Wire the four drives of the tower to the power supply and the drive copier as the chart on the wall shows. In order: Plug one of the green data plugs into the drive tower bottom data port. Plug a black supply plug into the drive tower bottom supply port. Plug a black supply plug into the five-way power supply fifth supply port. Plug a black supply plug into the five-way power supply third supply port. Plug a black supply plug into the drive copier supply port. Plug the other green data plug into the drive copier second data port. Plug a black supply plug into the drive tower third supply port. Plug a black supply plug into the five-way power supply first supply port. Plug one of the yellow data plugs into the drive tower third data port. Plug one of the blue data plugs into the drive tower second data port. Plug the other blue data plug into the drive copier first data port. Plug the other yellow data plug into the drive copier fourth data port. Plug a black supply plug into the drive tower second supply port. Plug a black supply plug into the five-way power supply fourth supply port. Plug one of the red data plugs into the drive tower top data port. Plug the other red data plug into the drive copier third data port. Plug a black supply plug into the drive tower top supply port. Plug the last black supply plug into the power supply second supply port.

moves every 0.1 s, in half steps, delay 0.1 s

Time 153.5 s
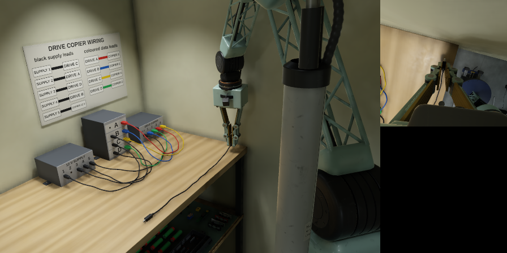C522 R539640551503600507590500457010e555467472

R416418520497440499500
R403420522497438499500
R400424519498438501500
R395434515499440503500
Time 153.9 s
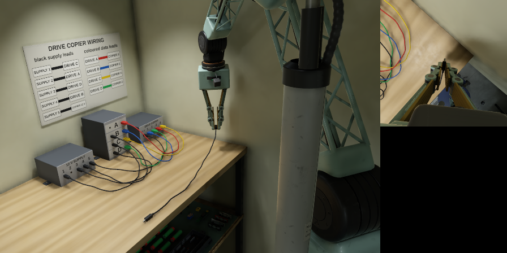C522 R521622555502600507600498500010e550463463

R389444507500446504500
R381462495500454504500
R376476484499460503500
R372492477499466503500
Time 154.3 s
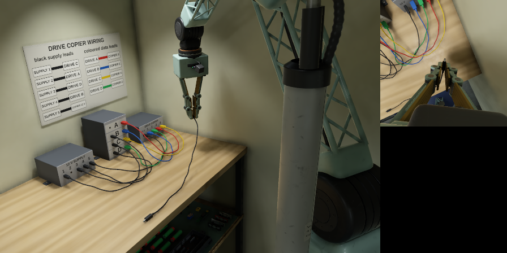C522 R496610555499600507593498538010e542463460

R374500472500470504500
R376502471500472504500
R376502471498472505500
R374504472497472504500
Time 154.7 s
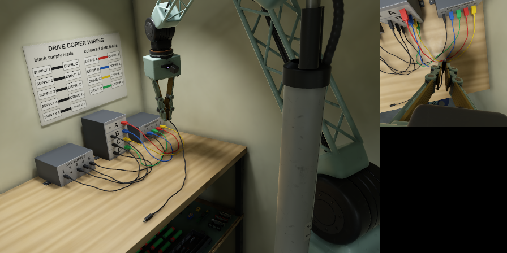C522 R469610549498600506581498558010e529466459

R374504472499472503500
R373504470500472504500
R377508473500474504500
R390522481500476504500
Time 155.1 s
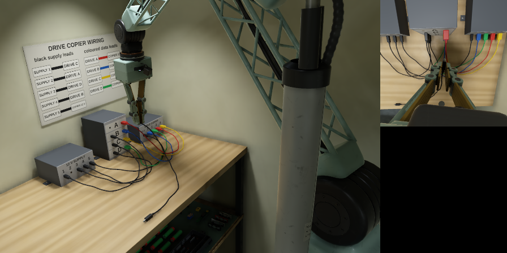C522 R442610543497600505567498574010e515472459

R409532492500480504500
R436528501498488505500
R458516505500494504500
R479508506
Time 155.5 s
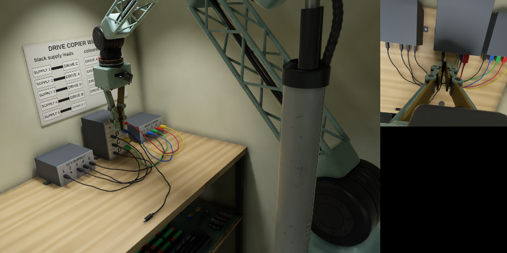C522 R425615542496600503558499582010e503481461

hold
hold
hold
hold
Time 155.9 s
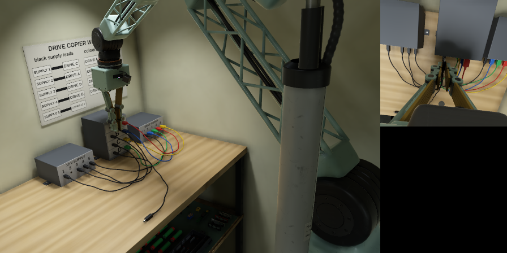C522 R423616542495600504557500582010e501482462

R493500504
R487498506
R487500509
R487500509
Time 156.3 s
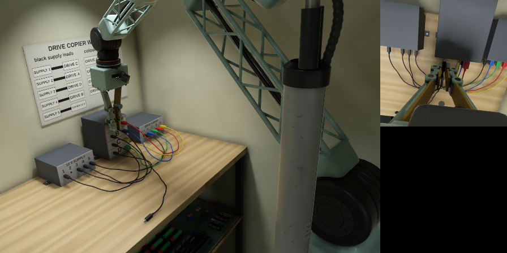C522 R421615543495600504557500582010e501483462

R487500509501500502500
R488500511
R486500512
R484500513
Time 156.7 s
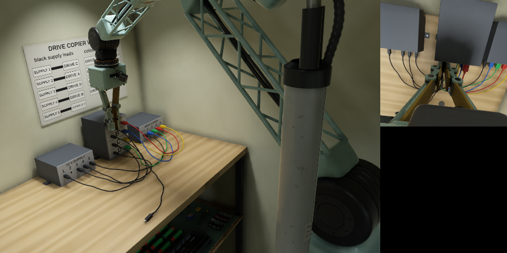C522 R420615544496600503557500582010e499485464

R488500511
hold
hold
R497500504
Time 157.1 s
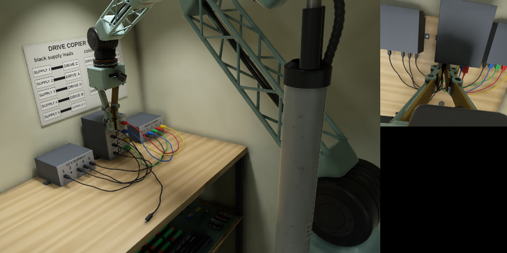C522 R419615545496600503557500582010e498486464

R502500499
R504500498
hold
R504498498497500499500
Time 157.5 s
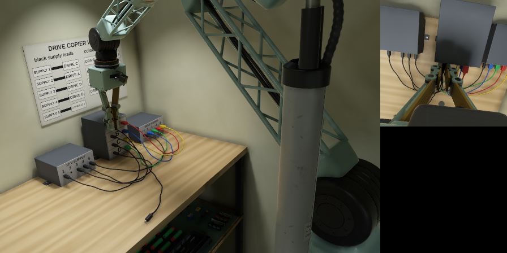C522 R419616545494600505557499582010e499484463

hold
hold
R500500500
R498496501499500498510
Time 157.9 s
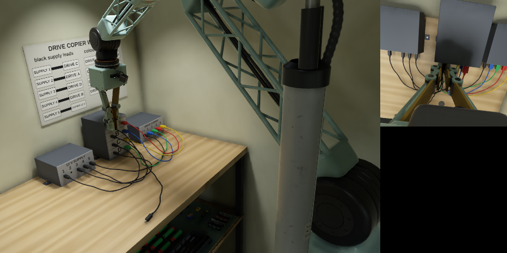C522 R419616545494600504557500582010e500484463

R498484501500500500505
R503472496500498500528
R510470479500486500500
R515478459500472500500
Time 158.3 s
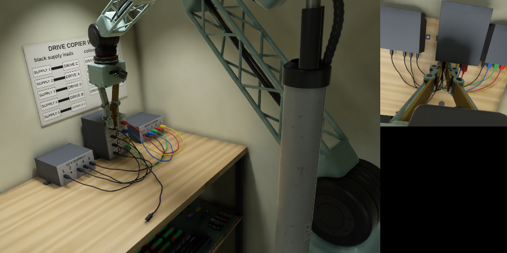C522 R419612544494600504556500583015e500483463

R526484431500456500500
R534494411500444500500
R544508395499442498500
R548522391497446499500
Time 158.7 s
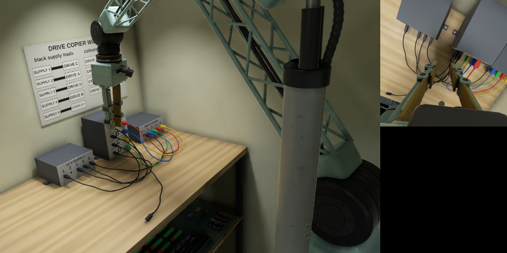C522 R425609528492600503523499597040e506474453

R553532391496450497500
R553536393496452497500
R551538392496452497500
R553536391496452497500
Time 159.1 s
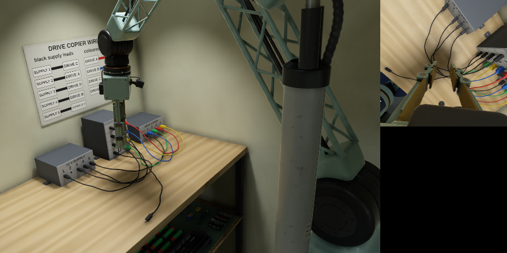C522 R436617504492600501485498599040e513464441

R553536391496452497500
R553536391496452496500
R553536393496452496500
R553538391495452498500
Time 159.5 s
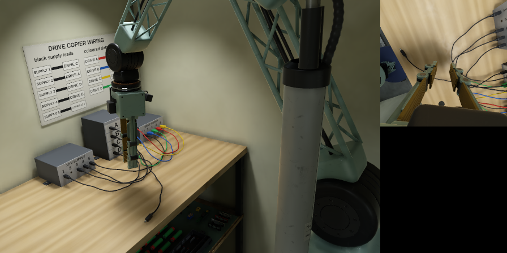C522 R448625480493600499450498587040e519458430

R551538392495452498500
R550538394496452497500
R544538404496454497500
R541536417495458498500
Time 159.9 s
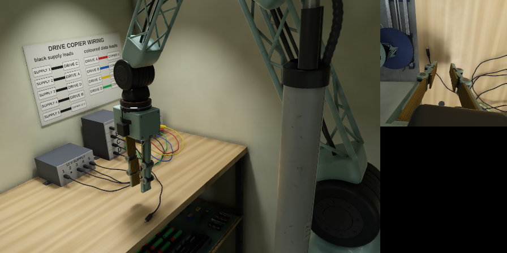C522 R459633457495600497422498563040e521454421

R527530442495468498500
R518520464496480497500
R507512483496490497500
hold
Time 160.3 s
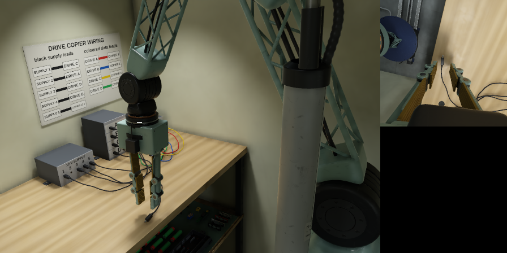C522 R464639446496600495411499545040e520453418

hold
hold
R502514499497498499482
R504526498497496499500
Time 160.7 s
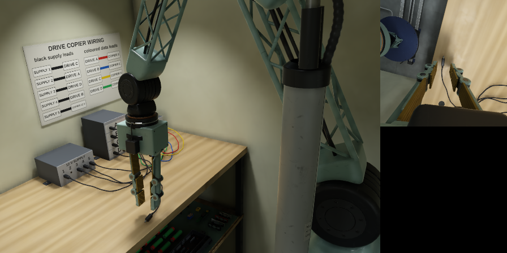C522 R464639446497600494410500544040e520454418

R502536499500496500500
R502534499
R500534500
R500526500
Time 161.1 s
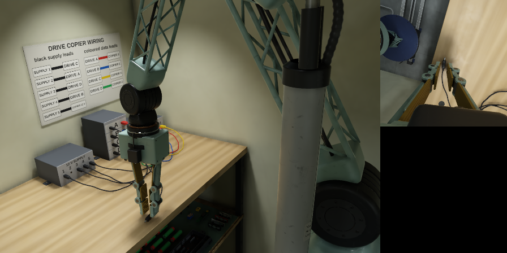C522 R465647445497600493409500542022e514457422

R500514500
hold
hold
R500500500500498500478
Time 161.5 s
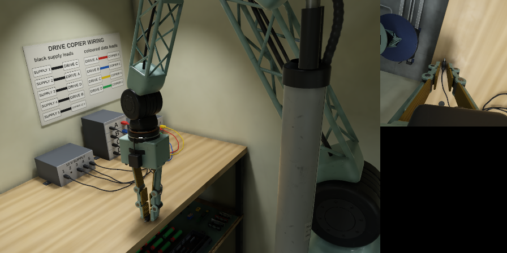C522 R465649445497600494409500542022e511459424

hold
R500500500500500500500
hold
hold
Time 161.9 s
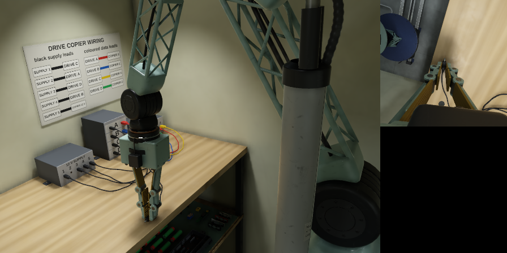C522 R465649445497600494409500542010e511459424

hold
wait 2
R502484504500504500500
R500464509500510500500
R485448523500524500500
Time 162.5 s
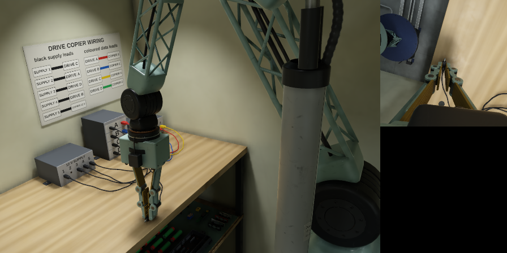C522 R465648446497600494410500543010e512458423

R463446541499540498500
R432464556499554498500
R406486567500562500500
R394498574500568500500
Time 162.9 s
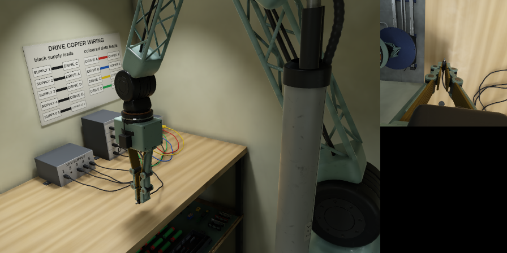C522 R457638454495600494425500566010e517456422

R392498574503568501500
R392498574504568503500
R391500573504568504500
R393500572504568504500
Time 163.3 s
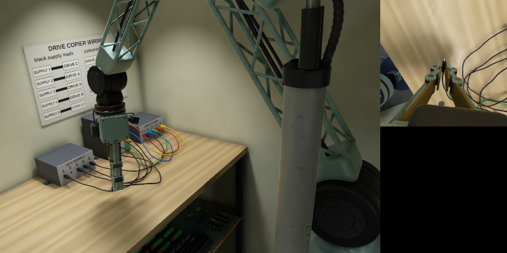C522 R434637470496600496467503594010e504465430

R391500573504570504500
R394500574504568504500
R396504570504566504500
R411518563504562504500
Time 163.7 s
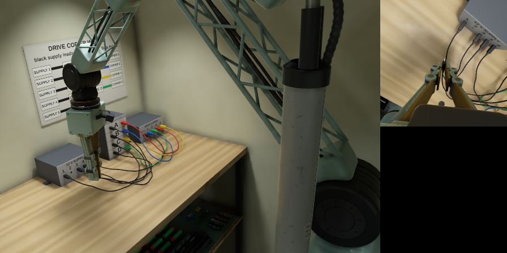C522 R411636486495600499519502598010e491475438

R428530552504552504500
R448528539505536506500
R466518526504520504500
R484508513
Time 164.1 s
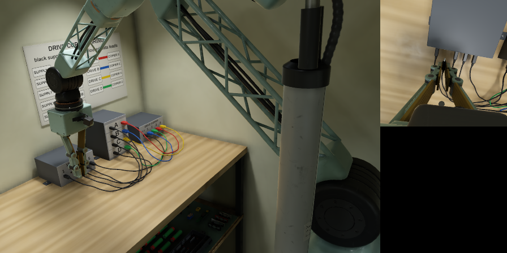C522 R396641497496600502554501584010e480487444

hold
hold
R491500504
R484498508
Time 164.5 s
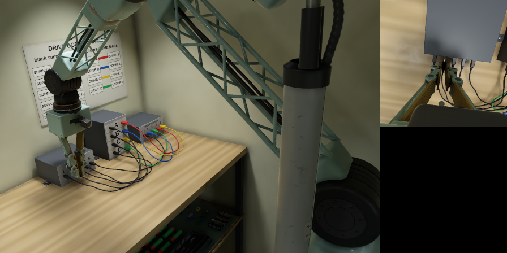C522 R394642499494600504557500582010e479488445

R482500509
R487500509
R487500509
R485500510
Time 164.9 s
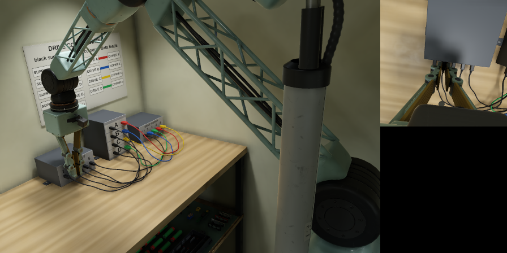C522 R391641501495600503557500582010e477490446

R483500511504500503500
R481500512
R487500509
hold
